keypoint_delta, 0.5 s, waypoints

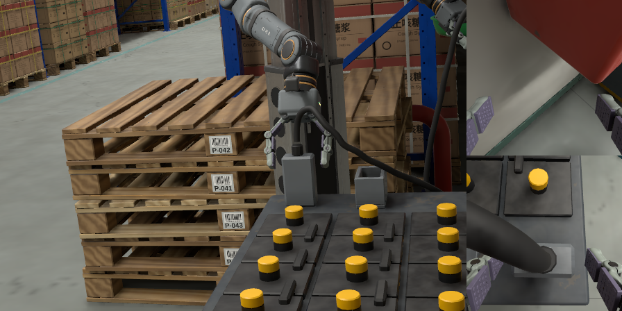R 84 401 1431, -14 83 -54, -97 0 25, 90. L 627 292 2034, 47 61 -63, -81 3 -58, 106. Camera 485, -2 25 97, 100 10 0

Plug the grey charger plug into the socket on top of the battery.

R500500500438500517561500485 L500500500500500500500500500
